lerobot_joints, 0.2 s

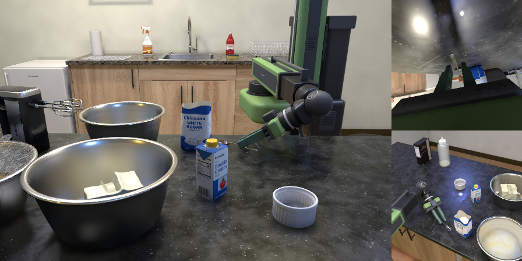R joints -87 116 -52 -112 107, 268 528 22, 70 -42 -58, 51 86 0, 23. Torso joints 529. Camera 505 1467 396, -8 -94 -33, -100 9 -1
{"j1.pos": -86.6, "j2.pos": 116.1, "j3.pos": -51.6, "j4.pos": -112.0, "j5.pos": 106.6, "grip.pos": 21, "t1.pos": 529.4}

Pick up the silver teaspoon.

{"j1.pos": -86.6, "j2.pos": 116.3, "j3.pos": -51.6, "j4.pos": -112.0, "j5.pos": 106.6, "grip.pos": 21, "t1.pos": 523.7}
